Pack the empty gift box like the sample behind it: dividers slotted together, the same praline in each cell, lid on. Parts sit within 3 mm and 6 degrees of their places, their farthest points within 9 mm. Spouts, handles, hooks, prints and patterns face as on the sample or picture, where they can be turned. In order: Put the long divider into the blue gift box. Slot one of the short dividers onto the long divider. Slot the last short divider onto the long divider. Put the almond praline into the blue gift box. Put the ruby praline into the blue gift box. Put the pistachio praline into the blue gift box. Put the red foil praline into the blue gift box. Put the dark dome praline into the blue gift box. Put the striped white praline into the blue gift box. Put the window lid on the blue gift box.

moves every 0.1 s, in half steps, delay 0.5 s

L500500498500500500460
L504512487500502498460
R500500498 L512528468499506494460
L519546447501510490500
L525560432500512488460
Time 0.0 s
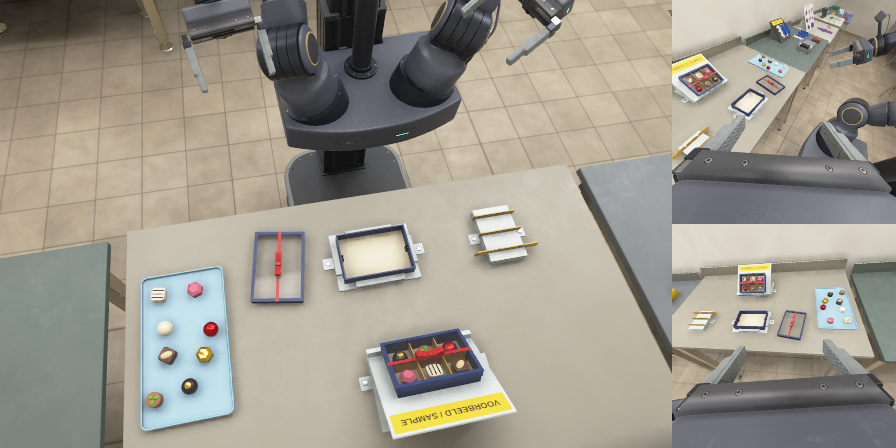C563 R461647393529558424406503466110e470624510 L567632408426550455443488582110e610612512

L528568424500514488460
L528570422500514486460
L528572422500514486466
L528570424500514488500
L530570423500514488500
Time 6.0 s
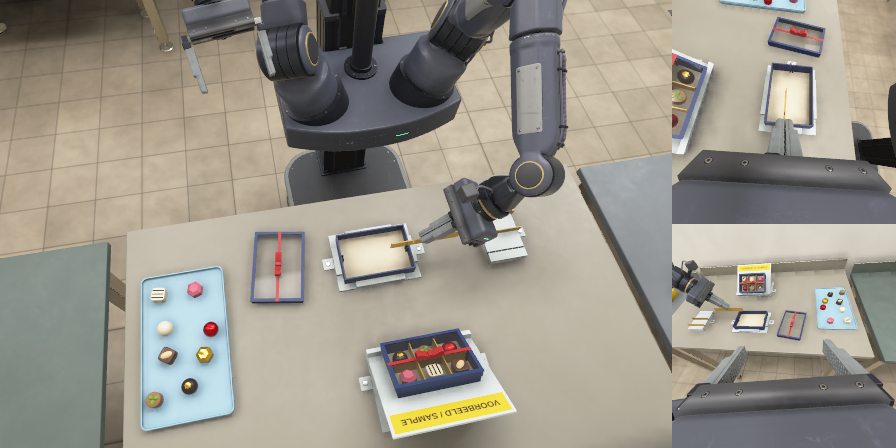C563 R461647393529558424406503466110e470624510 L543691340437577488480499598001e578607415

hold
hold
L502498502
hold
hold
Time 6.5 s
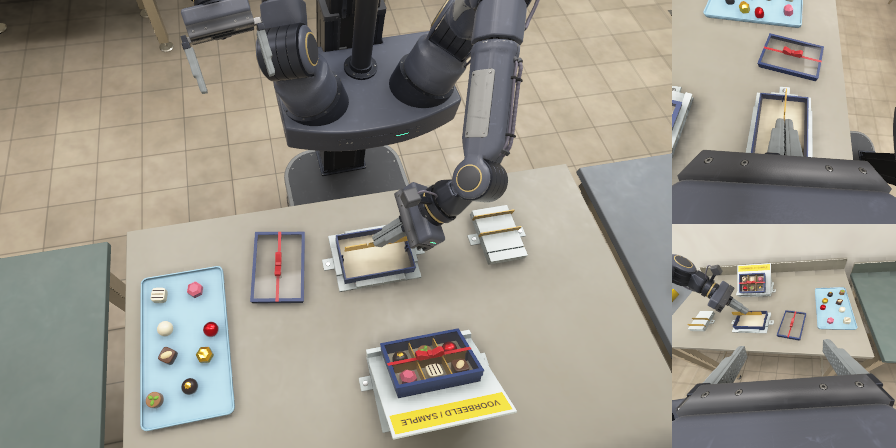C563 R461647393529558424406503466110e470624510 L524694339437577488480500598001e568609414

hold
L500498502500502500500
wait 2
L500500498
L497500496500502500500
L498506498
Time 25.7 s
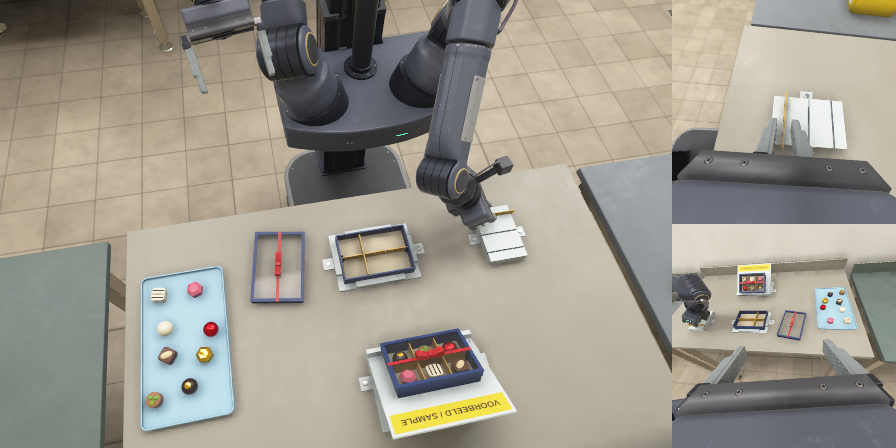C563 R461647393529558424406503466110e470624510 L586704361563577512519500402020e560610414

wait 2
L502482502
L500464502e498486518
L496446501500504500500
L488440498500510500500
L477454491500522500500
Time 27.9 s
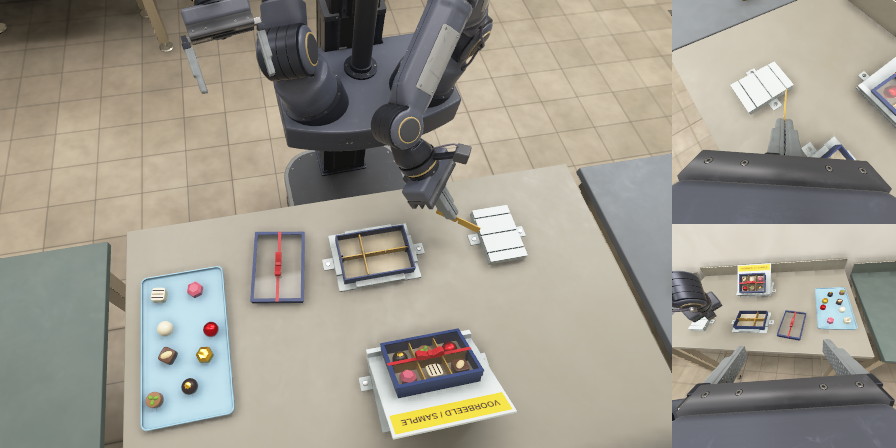C563 R461647393529558424406503466110e470624510 L561691352556576467449501414001e559601428

L454502486500536500500
L454502486500538502500
L454504486500538502500
L456504488500536500500
L460508491500532500500
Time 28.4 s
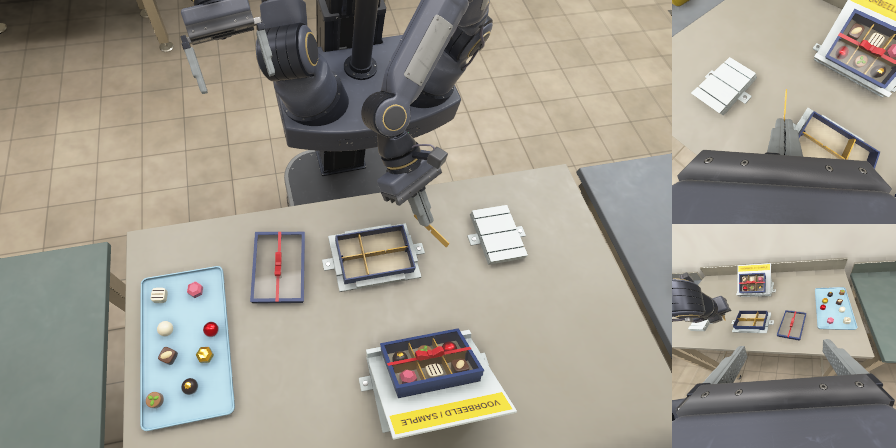C563 R461647393529558424406503466110e470624510 L548691348540577450422500438001e560600430

L471512492500524500500
L481518496500516502500
L492520499
L500512500498502500500
L500504500
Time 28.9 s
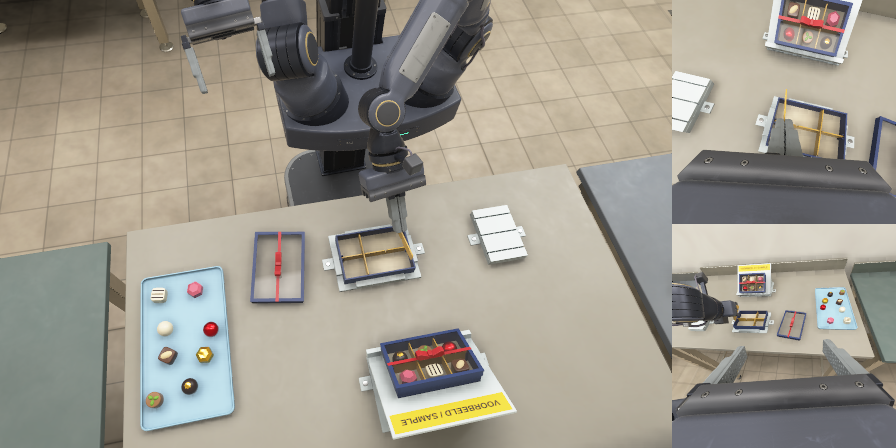C563 R461647393529558424406503466110e470624510 L535692344521577439405500468001e561600430

L500500502500500500500
hold
hold
hold
hold
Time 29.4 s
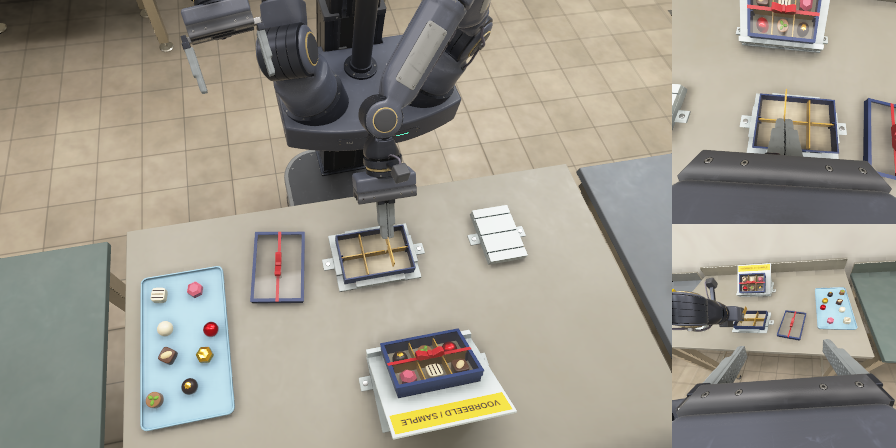C563 R461647393529558424406503466110e470624510 L530697343512577437402500481001e560601428

L502506500
L502512500
L502514500
L502512500
L502512500
L500516502
L500518502
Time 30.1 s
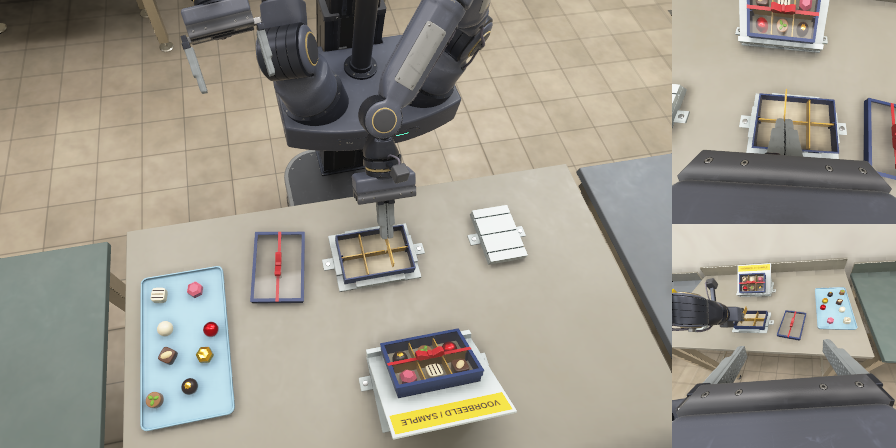C563 R461647393529558424406503466110e470624510 L530697343512577437402500481001e559601428

L500518502
L502516502
L502516500
L502516500
L502514502502500500513
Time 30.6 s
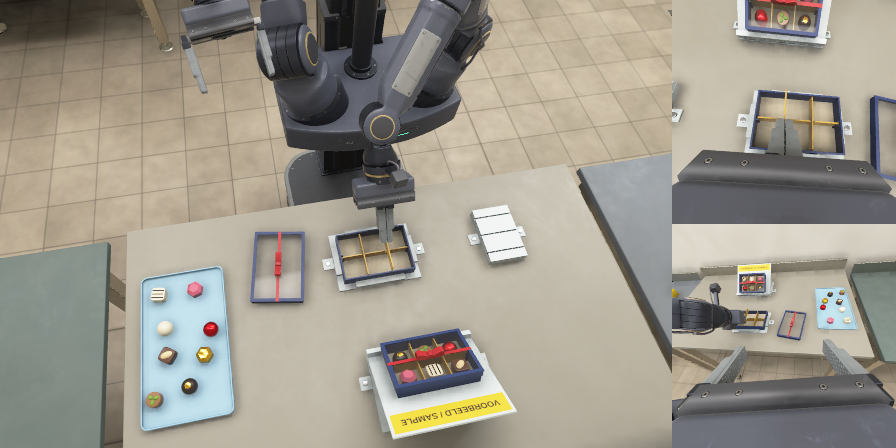C563 R461647393529558424406503466110e470624510 L530701343512577437402500481001e557603426

L502506502
L502502502
hold
hold
hold
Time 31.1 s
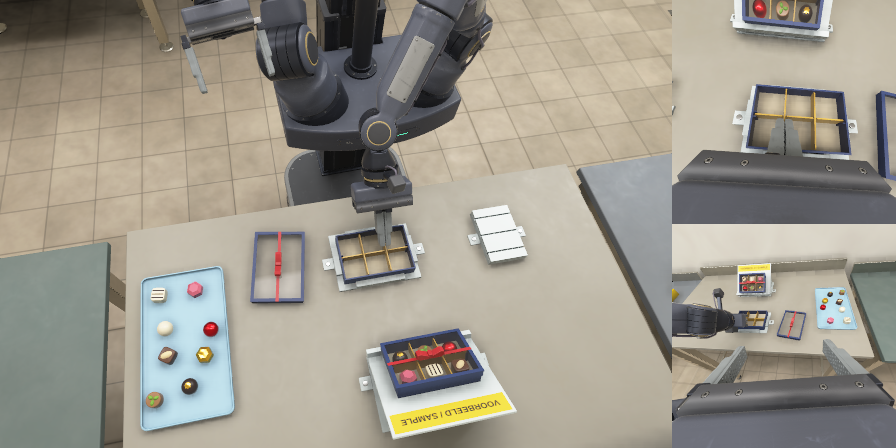C563 R461647393529558424406503466110e470624510 L530705343512576437402500481001e554604425

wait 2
L502494500
L502488500
L502478502
L500466502
L502450502
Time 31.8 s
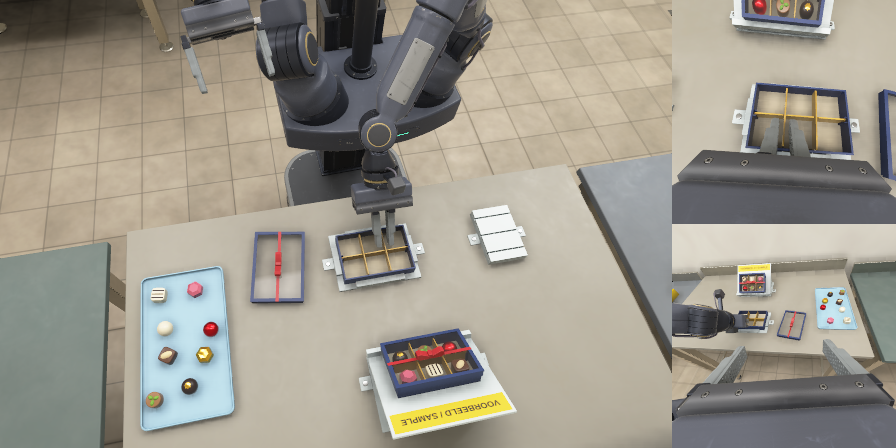C563 R461647393529558424406503466110e470624510 L530706343512577437402500481014e554605425

L502440502
L506434501
L508432499500500500540e530484526
L510432501498500500540
L518434502498500500540
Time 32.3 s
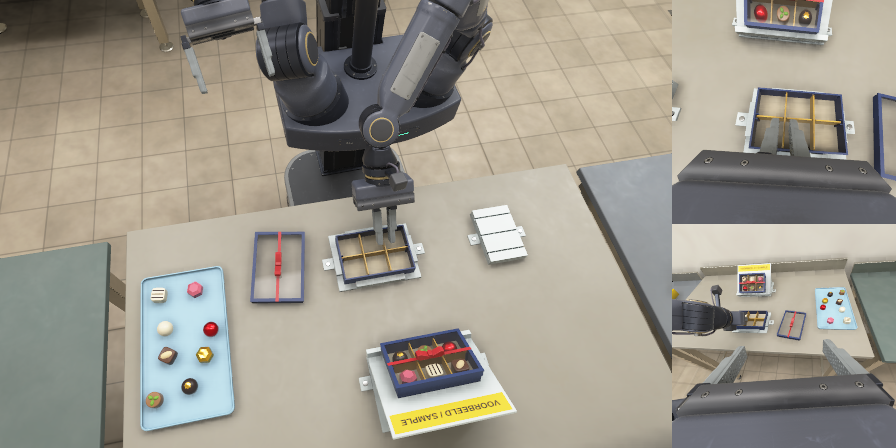C563 R461647393530558424406503466110e470624510 L530701343512577437402500481014e557603426

L542436498500500500540
L566446497500500500535
L586466497498500500500
L598486497
L600498495
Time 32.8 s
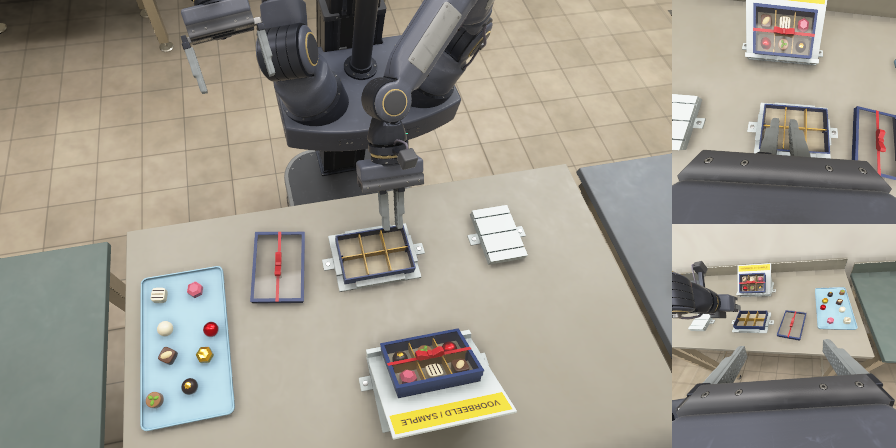C563 R461647393530558424406503466110e470624510 L532684343512577437402500481014e566598432

L600500495498500498500
L598502497
L600502497498500500500
L600504497498498500500
L591506498
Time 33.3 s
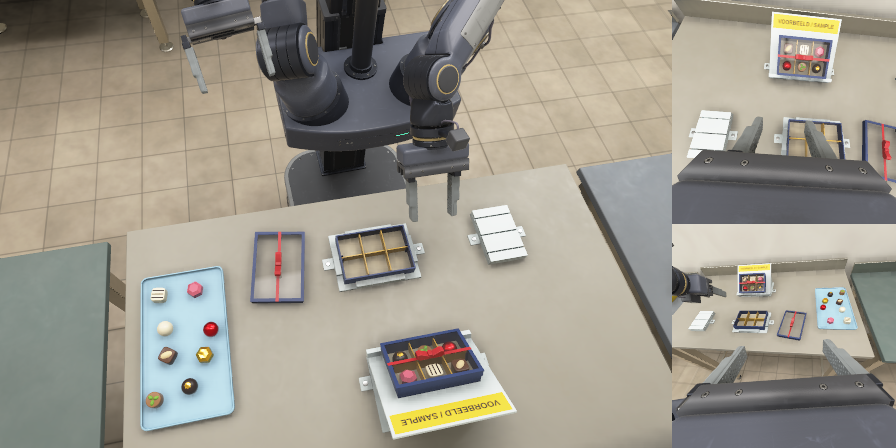C563 R461647393530558424406503466110e470624510 L550672342512576436402500481060e581595439

L568510499498500500500
L542514498
L524518499
L510520501
L502512502
